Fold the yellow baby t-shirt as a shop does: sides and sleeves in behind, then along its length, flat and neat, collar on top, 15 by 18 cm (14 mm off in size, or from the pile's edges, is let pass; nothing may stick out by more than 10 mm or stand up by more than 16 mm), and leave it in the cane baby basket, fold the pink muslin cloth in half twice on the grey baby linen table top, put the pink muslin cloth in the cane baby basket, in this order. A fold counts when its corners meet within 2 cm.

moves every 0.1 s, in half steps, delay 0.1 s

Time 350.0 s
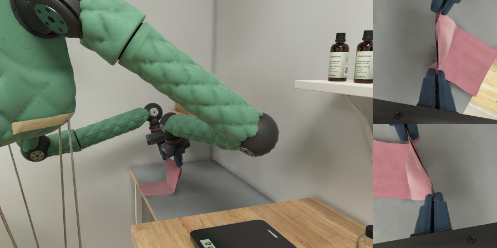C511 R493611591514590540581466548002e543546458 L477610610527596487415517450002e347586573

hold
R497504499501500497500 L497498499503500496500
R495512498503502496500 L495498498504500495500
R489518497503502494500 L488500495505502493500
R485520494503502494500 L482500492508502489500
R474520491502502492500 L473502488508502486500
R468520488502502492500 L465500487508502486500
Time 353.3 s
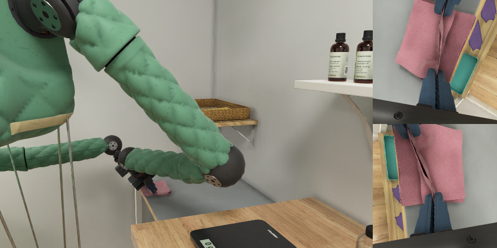C511 R467636583537579549573443537002e524568459 L452635602560580506427557463002e303592550

R502474499498502505500e510488510 L506470503498502505500
R503468501497502506500 L507464505497504506500
R504464503495504507500 L512458505496504509500
R506462503496504509500 L515456506494504510500e538496536
R510460501496504509500 L518456508494504510500
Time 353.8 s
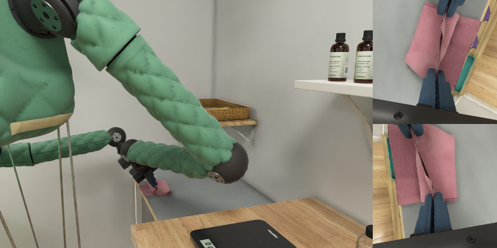C511 R467629583533582546577448536002e526566460 L455627604555584503423552463002e306590556

R512460500496504509500 L521460509495504512500
R514460504496504509500 L526458509495504512500
R519464505496504509500 L530462508494504510500
R524464505496504509500 L533466509496504509500
R529466507496504509500 L535468510496504509500
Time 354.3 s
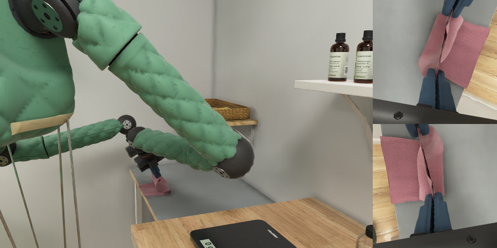C511 R471620585528586542582456535002e529563460 L461617607547588497417542464002e317589565

R530468508496504509500 L536472512496504509500
R530472508496504509500 L536476512494504510500
R533474509496504509500e519478505 L538478511495504512500e571490529
R537476509496504509500 L541480511495506512500
R541480511497504511500 L543486510496506509500
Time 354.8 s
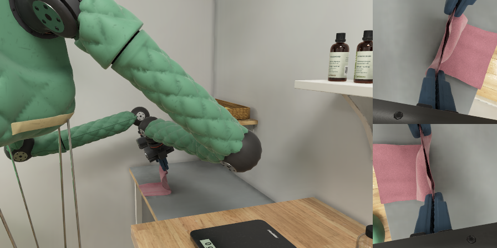C511 R480613587522590538587464534002e534558460 L471612610538592491412533465002e331586573

R540488510497504511500 L544490512496504509500
R541492511498502508500 L542496513496502509500
R544496512497502504500 L544498512497502506500
R533504509497502504500 L532510507
R516510505 L519518505499500503500
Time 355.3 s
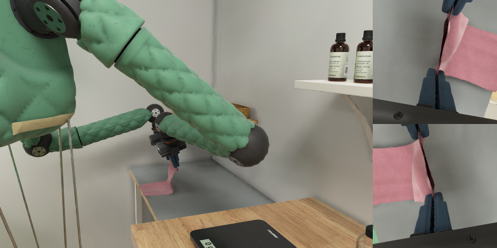C511 R491612591517592535590471532002e538554459 L483611613531594487409525467002e347583579

R505512502 L505522502
R499512498 L500514500
R497506499 L497508499
hold
L497498499
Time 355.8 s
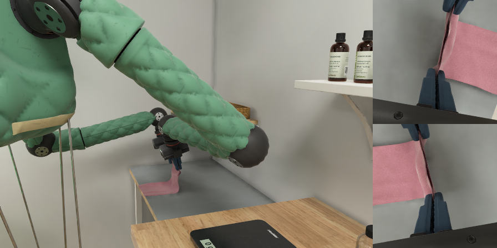C511 R492615591516592535590472532002e538554458 L484616614530595487409524467002e350583579

hold
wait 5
R489498497 L492498498501500497500
R482498496501500497500 L484500495503500496500
R473500492502500495500 L474502491503502494500
R466502489502500492500 L469504490502502492500e472510483
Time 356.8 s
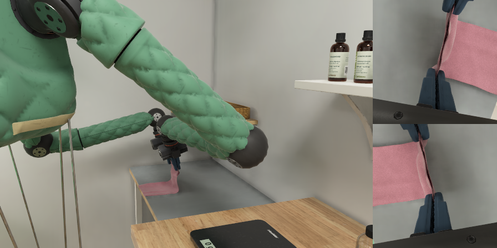C511 R490615591517592535590471532002e537555459 L482616613531594488409526467002e348583579

R460508486502502492500 L464506488502500492500
R458510487504502491500 L461510488504500491500
R458514487504500491500 L458510487504500491500
R461514488504500491500e483516514 L461512488503500489500
R461518488502500492500 L461514488503500489500
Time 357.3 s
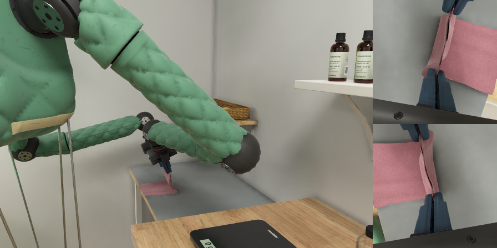C511 R481618588524589538588463531002e533559459 L473618610539592490411534469002e336586574

R463520487502502492500 L464516488504500491500
R463524487502500492500 L465520487504500491500
R465526487504500491500 L468522488504500491500
R469528490504500491500 L468526488506502490500
R468530488504502491500 L471530489504500491500
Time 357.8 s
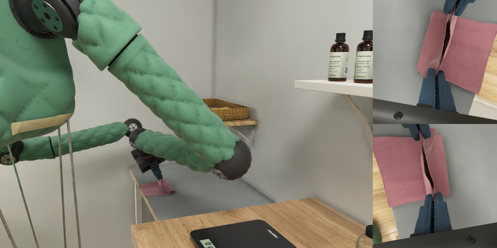C511 R471624585531586540585456529002e528564461 L464624608546588493415542470002e322588568

R472530491504502491500 L472530491503500489500
R474532491502500492500 L474530491503500489500e473506472
R477530492502500492500 L477530492504500491500
R482526492502500492500 L483526491505500493500
R486520492503500494500 L487520493503500494500
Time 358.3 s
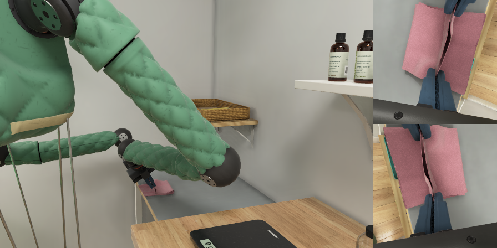C511 R465632583538583541582449528002e521569462 L458632606554584495418550472002e312589561

R492514493 L491514496503500496500
R496506497
R499500498 L499500498502500499500
hold
hold
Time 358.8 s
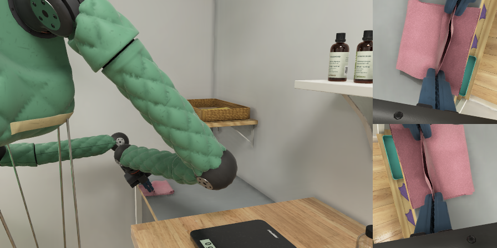C511 R463636583539582542580447527002e519571462 L456635606556583497420553473002e309590559

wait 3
R501498497e503496510 L503498496
hold
hold
R501496497
hold
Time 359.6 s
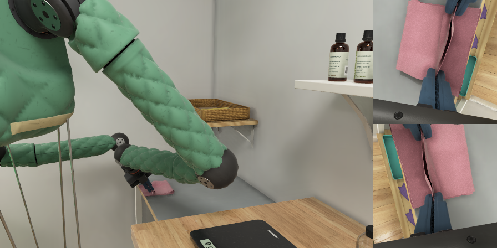C511 R463636583539582542581447527002e520571462 L457635606556583497420553473002e309590559

hold
R501498497501500497500
R498498497 L499496498501500497500
R496498497502500495500 L498496497502500495500
R495496496502500492500 L498496497502500492500
R494496497504500491500 L498496497504500491500
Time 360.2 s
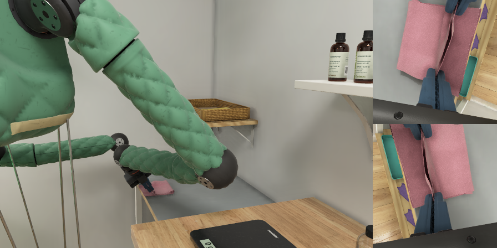C511 R463636582541581543579446527002e519571463 L456635606557582497421555473002e308590559

R494496497504500491500 L496496497505500488500
R495498496505500488500 L496496497503500489500
R495498496505500488500 L498496497503500489500
R495498496503500489500 L501496497504500491500
R495496496503502489500 L498498497506500490500
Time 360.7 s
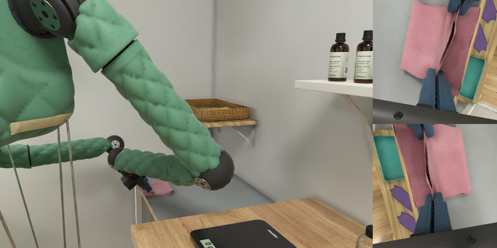C511 R462635582548575545574438525002e517572464 L456635606564576499426562475002e304590556

R495496496504500491500 L498496497504500491500
R494498497504500491500 L498496497504500491500
R496498497503500494500 L499496498502500492500
R496498497502500495500 L498498497502500495500
hold
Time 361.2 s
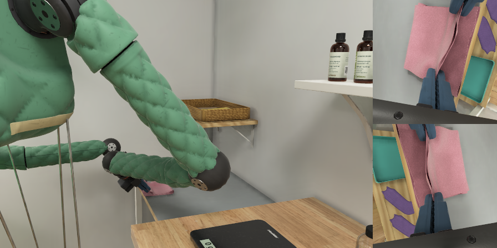C511 R460635582554570547569431523002e515574465 L455635605570571502431569477002e301590554

hold
hold
L501496497501500497500e510504497
R500496496501500497500
R497496495502500495500 L498496497502500495500
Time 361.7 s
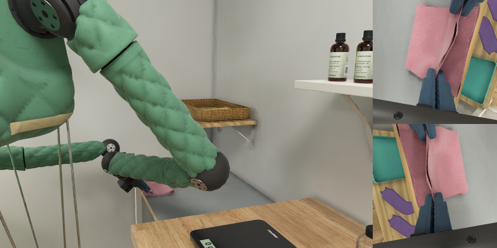C511 R460635582555569547568430523002e515574466 L455635605572570502433570477002e301590553

R495496496503500494500 L496496497503500494500
R496496497503500494500 L496496497503500494500
R496498497503500494500 L498496497502500492500
R496498497502500492500 L498496497502500492500
R495498496502500492500 L498496497503500494500
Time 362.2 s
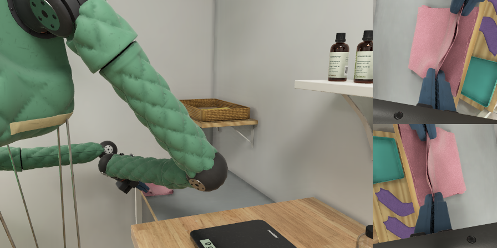C511 R459635581559565549564426522002e514574467 L454635605576565503437574478002e298590551

R496496497503500494500 L499496498503500494500
R498496497503500496516 L498496497503500496516
hold
hold
L501498497
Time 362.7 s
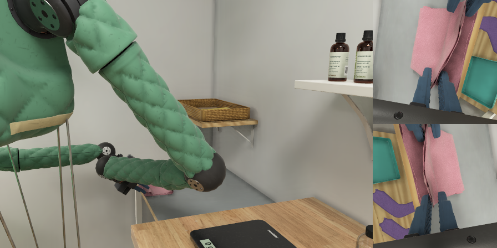C511 R458635581561562549561423521018e512575467 L454634605578563504439577480018e297590550

hold
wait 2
R496498497 L498496497
R494498497500500500505e499498510 L495496496500500500505
R492496493 L491496496
R491494492 L486496496
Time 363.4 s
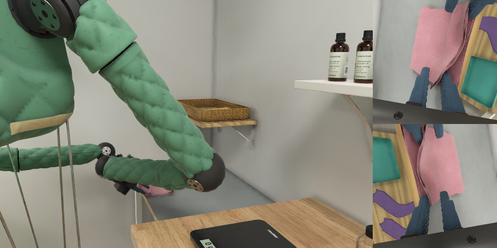C511 R458635581561562549561423521019e512575468 L454634605578563504439577479018e296590550

R485494490500500500497 L483494494500500500497
R482492489 L482492492
R481490487 L480490493
R479488487 L478486494
R479484487 L477482492
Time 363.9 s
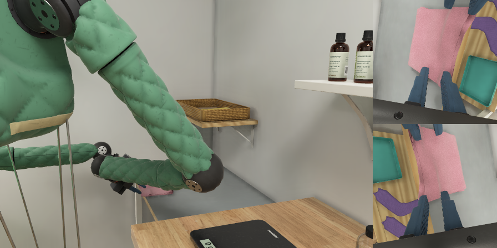C511 R454634579561562549561423521020e511576468 L449633604578563504439577479020e292588550

R481480487 L480480493e486494499
R485478490 L483478494e490496499
R486478492 L485480494
L491486496
R498492497
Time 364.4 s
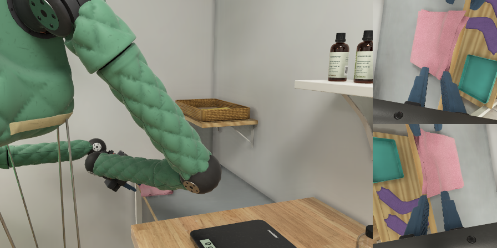C511 R449630577561562549561423521020e510577468 L444629603578563504439577479020e287586549

hold
hold
R499502498501502497500
R499506498500502496506
R499512498501504493500
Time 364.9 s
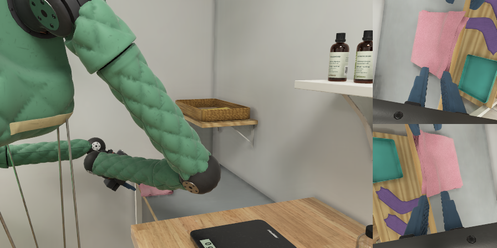C511 R449629577562561549560423520020e509577468 L444628603578563504439577479020e286586549

R500516500501504490505e487502519
R501520502500504488500
R505522504499506487500
R503522501499508487500
R503522501501508486500
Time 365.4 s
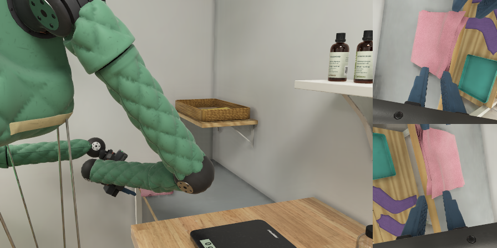C511 R449635578570555546553417518025e505578472 L444628603578563504439577479020e286586549

R505522502499508487505
R506520503500508488503
R511514503500508488500
R516510505499508489500
R520504507499506494500
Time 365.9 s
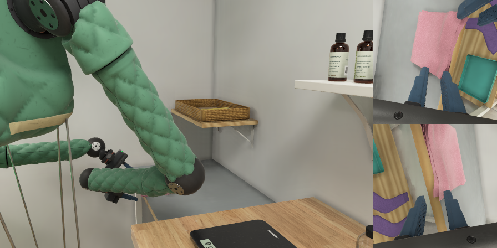C511 R451640579579546541544412515028e499581475 L444628603578563504439577479020e286586549

R522500506499504498500
R523498503
R514496501
R507496501
hold
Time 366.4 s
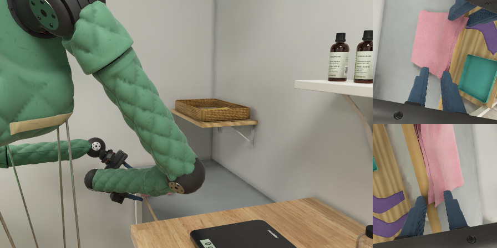C511 R456641581581545538543411514028e499580476 L444628603578563504439577479020e286586549

hold
hold
R501496497500500500497
R502494499500500500492
hold
R501494497500500500494
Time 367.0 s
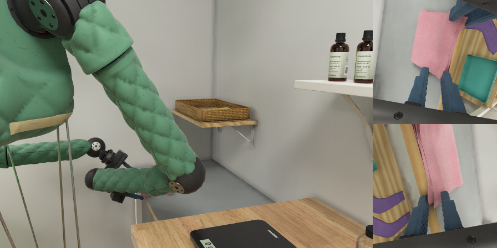C511 R456640581581545538543411515020e499580476 L444628603578563504439577479020e286586549

R498494497
R498494497500500500495
R498496497e499496510
R498498497
hold
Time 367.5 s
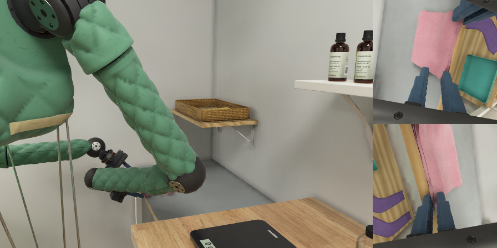C511 R456640581580545538543411515008e499580477 L444628603578563504439577479020e286586549

R498498497
R498498497502500499492
hold
hold
hold
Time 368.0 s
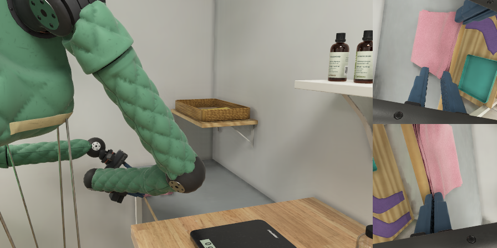C511 R455640581581545538543411514002e499580477 L444628603578563504439577479020e286586549

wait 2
R501496497499500498500
R501492497501500497500
R502490499502500495500
R502488499503500494500
R502486499504500491500
R502486499503500489500
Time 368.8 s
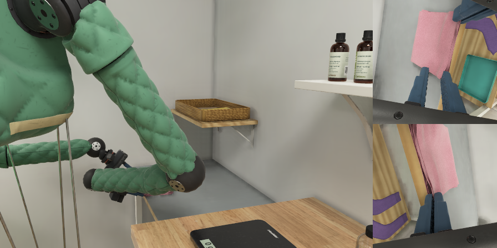C511 R455638581582541539539409513002e499580478 L444628603578563504439577479020e286586549

R504486500503500489500
R506486499504500491500
R509488500504500491500
R512492500504500491500
R512494500503500496500
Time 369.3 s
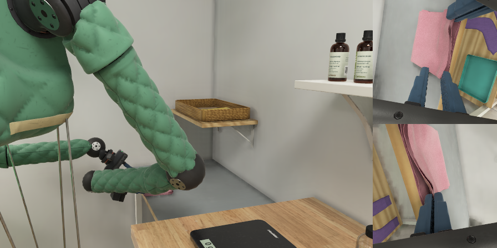C511 R457636581586533540531406511002e499579480 L444628603578563504439577479020e286586549

R512496500499500503500
R508498498497500506500
R507498496497500511500
R503500496496500514500
R501500497495500516500
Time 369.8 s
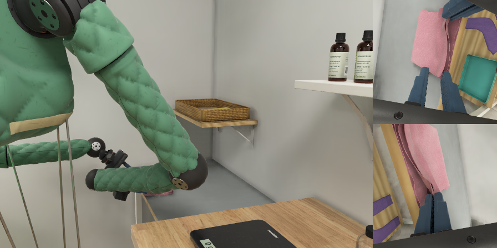C511 R459636581584537539536407512002e501578478 L444628603578563504439577479020e286586549

R498504497494500515500e507498496
R500504496495500516500
R498504497494500517500
R498502497494500517500
R498500497494500517500
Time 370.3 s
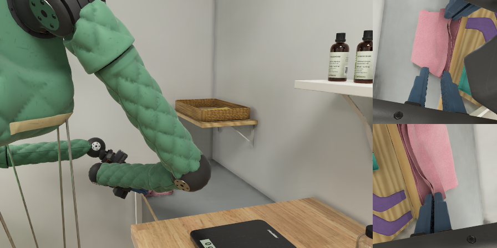C511 R459637581578551537548414517002e503578475 L444628603578563504439577479020e286586549

R497500495495500516500
R498500497496500514500
R498502497496500514500
R498500497497500511500
R499498498498500508500
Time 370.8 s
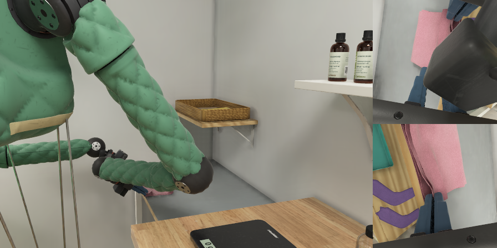C511 R458638581570562535559422520002e504579472 L444628603578563504439577479020e286586549

R501498497
hold
hold
hold
R499498498500500500515
R498498497500500500507
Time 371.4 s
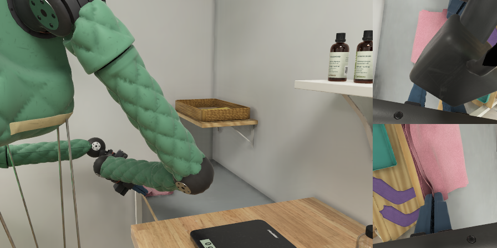C511 R458638581569564534561423521002e505579472 L444628603578563504439577479020e286586549

R498496497
hold
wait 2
R501498497500500500509
R499498498
hold
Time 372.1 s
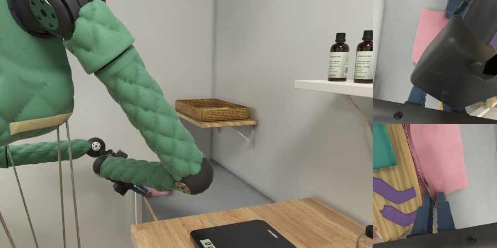C511 R458638581569564534561424521008e505579472 L444628603578563504439577479020e286586549

hold
hold
hold
R500498496500500500511
hold
R498500497
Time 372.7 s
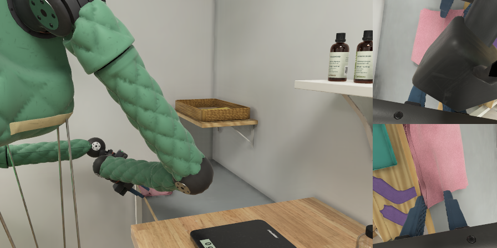C511 R458638581569564534561424521028e504579472 L444628603578563504439577479020e286586549

hold
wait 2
R498496497502500499500
hold
R493496495502498499500
R490496494502498499500
